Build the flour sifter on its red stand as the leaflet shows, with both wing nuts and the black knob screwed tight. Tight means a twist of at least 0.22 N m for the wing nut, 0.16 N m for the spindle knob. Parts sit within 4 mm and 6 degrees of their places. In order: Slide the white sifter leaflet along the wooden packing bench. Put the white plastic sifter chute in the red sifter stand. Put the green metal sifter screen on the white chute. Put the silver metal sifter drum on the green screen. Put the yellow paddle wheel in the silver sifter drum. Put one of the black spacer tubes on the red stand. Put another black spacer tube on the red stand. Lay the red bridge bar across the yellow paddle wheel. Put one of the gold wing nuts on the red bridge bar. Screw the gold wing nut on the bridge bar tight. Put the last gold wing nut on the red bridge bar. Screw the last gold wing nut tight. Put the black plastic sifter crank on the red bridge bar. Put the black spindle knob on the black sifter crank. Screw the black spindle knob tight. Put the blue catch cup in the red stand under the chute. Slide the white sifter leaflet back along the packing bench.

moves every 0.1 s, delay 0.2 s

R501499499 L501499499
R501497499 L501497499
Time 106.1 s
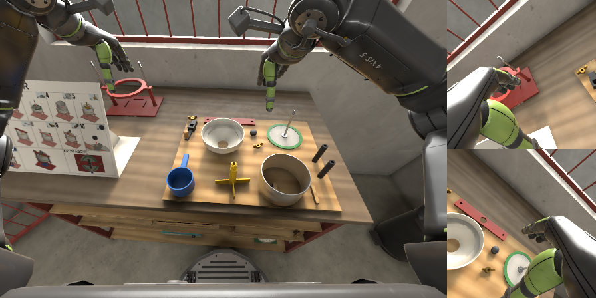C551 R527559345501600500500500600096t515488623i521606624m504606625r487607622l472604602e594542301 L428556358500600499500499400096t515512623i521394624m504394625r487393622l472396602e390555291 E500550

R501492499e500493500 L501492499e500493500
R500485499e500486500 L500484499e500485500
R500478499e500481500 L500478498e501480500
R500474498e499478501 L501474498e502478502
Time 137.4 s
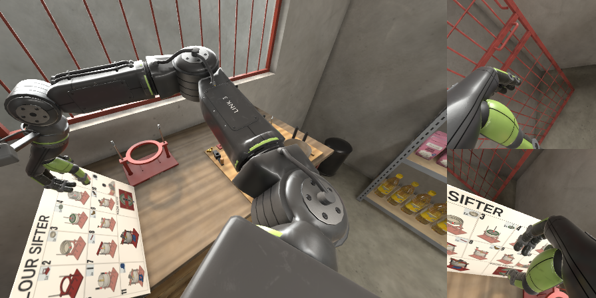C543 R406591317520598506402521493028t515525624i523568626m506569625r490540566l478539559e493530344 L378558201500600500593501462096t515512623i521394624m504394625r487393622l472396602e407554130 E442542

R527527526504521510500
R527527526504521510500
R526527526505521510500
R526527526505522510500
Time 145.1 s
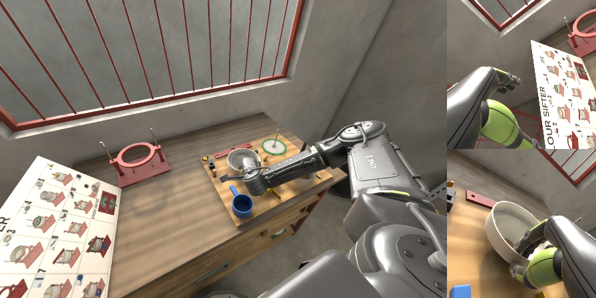C543 R524644367503594533506467594006t515535624i524555626m506557625r490540566l478539559e585564324 L383558269500600500559501419096t515512623i521394624m504394625r487393622l472396602e369554193 E474542

Rt500504499i499496499m500498499
Rt501512496i498493498m499496497r500500498l500501498
Rt502519492i497489496m499492495r500500497l501500497
Rt502521491i497488495m499491495l501501497
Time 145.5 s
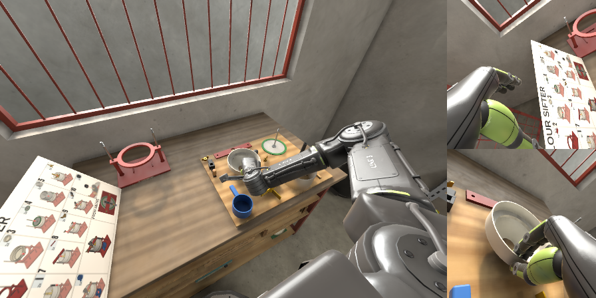C543 R524644367503594533506467594001t515537625i524553626m507553626r490540566l478539559e585564324 L383558269500600500559501419096t515512623i521394624m504394625r487393622l472396602e369554193 E474542

Ri497487495m499489495r500500497l501501497
Rr500500497
Rt503520492l500500498
Rm500491495r500500497l500500498
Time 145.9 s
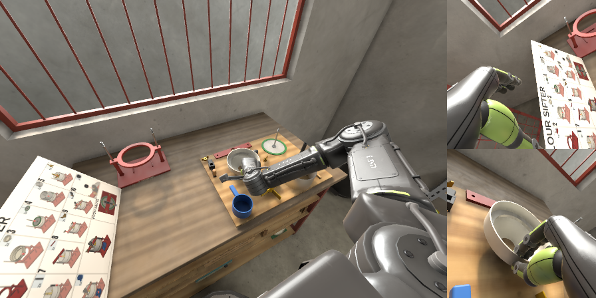C543 R524644367503594533506467594000t515539624i524551626m506553625r490540562l479540556e585564324 L383558269500600500559501419096t515512623i521394624m504394625r487393622l472396602e369554193 E474542

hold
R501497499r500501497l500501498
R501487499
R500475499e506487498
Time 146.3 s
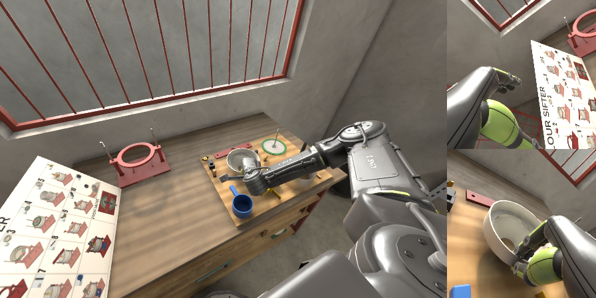C543 R524644367503594533506467594000t515538624i524550626m505552625r490540559l479540553e585564324 L383558269500600500559501419096t515512623i521394624m504394625r487393622l472396602e369554193 E474542

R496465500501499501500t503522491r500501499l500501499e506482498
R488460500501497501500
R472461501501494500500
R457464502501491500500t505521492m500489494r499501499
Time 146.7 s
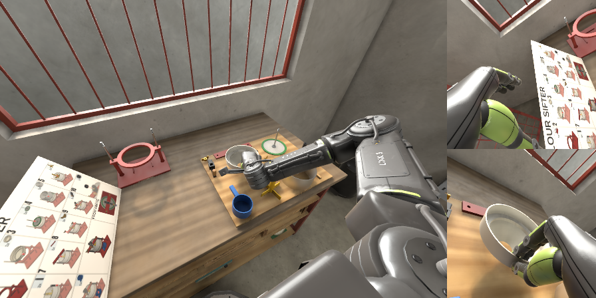C543 R521630368501594534504466594000t514538624i524550626m506553626r490542557l478542551e588558323 L383558269500600500559501419096t515512623i521394624m504394625r487393622l472396602e369554193 E474542

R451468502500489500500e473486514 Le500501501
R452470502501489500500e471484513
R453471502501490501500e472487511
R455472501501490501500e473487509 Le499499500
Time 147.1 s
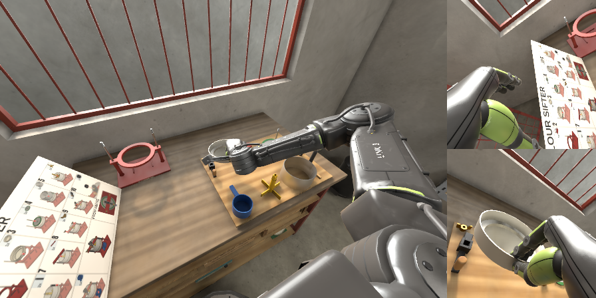C543 R502617369496594534490466594000t514539624i524550626m507553626r490542556l478542551e578552328 L383558269500600500559500419096t515512623i521394624m504394625r487393622l472396602e369554193 E474542

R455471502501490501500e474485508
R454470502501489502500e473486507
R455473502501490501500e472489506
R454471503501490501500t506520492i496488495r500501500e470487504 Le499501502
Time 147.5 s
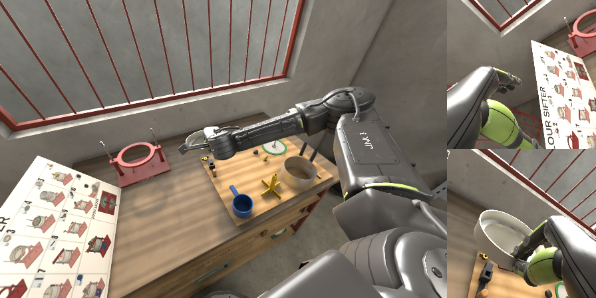C543 R483606370491594534479465591000t514539624i524550626m507553626r490542556l478542551e569547331 L383557269500600501559501419096t515512623i521394624m504394625r487393622l472396602e369553193 E474542

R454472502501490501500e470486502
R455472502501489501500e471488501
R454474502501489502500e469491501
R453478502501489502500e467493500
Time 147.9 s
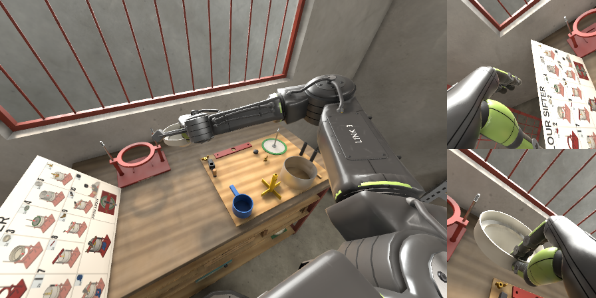C543 R461593371484593532463464586000t514539624i524550626m507553626r490543556l478542551e553540333 L383557269500600500559500419096t515512623i521394624m504394625r487393622l472396602e370553193 E474542

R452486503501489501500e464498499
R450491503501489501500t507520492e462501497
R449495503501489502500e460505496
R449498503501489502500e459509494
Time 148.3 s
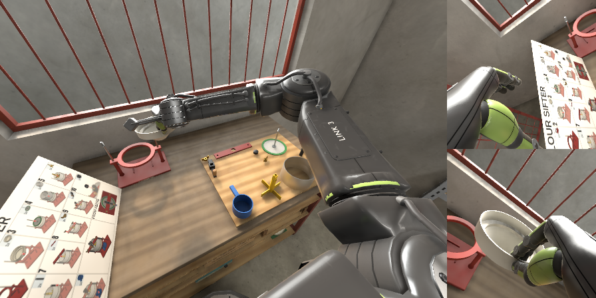C543 R438586373478593529450463579000t514539624i524550626m507553626r490543556l478542551e538538332 L383558269500600500559501419096t515512623i521394624m504394625r487393622l472396602e370553193 E474542

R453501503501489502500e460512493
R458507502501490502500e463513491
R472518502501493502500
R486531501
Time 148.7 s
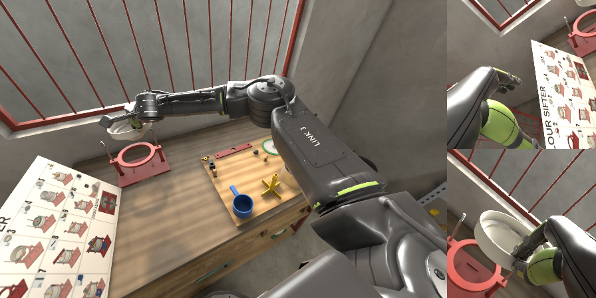C543 R420587374473593526440462571000t515539624i524550626m507553626r490543556l478542551e525541330 L383558269500600500559500419096t515512623i521394624m504394625r487393622l472396602e370553193 E474542

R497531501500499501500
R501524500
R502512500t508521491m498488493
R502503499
